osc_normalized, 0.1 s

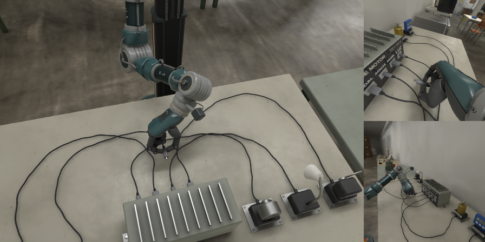R 552 -242 70, 42 -5 -90, -14 -99 -1, 2, tips 18 33 107, 19 57 109, 7 44 63, -10 41 57, -22 41 52. Base. Camera 896 -362 807, -49 24 -84, 35 93 6

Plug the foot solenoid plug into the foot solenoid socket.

[0.071, 0.137, -0.002, -0.045, 0.019, 0.007, 1.00, -0.004, -0.012, 0.006, -0.003, 0.013, 0.006, 0.000, 0.000, 0.000, 0.000, 0.000, 0.000, 0.000, 0.000, 0.000, 0.000, 0.000, 0.000]
